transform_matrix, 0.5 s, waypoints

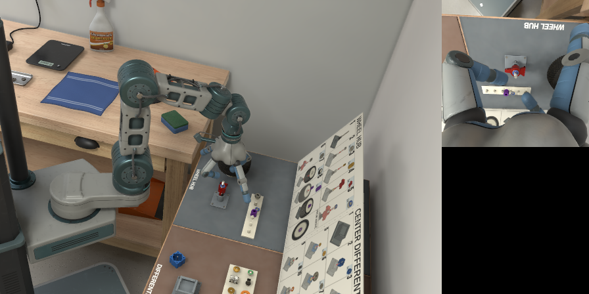R 488 -143 105, 0 0 -100, 100 7 0, 40, tips 0 -29 128, 120 0 141, 0 29 127, -120 0 142. Base. Camera -200 -1043 1143, 46 63 -63, 86 -50 12
matrix: -0.071 0.997 0.001 0.488 0.997 0.071 -0.001 -0.143 -0.001 0.001 -1.000 0.105; gripper: 0.040; thumb: 0.000 -0.029 0.128; index: 0.120 0.000 0.141; middle: 0.000 0.029 0.127; ring: -0.120 0.000 0.142
base: 0.000 0.000 0.000

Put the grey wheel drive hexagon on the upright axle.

matrix: -0.071 0.997 -0.002 0.488 0.997 0.071 0.000 -0.143 0.000 -0.002 -1.000 0.125; thumb: 0.000 -0.029 0.127; index: 0.124 0.000 0.138; middle: 0.000 0.030 0.127; ring: -0.124 0.000 0.138
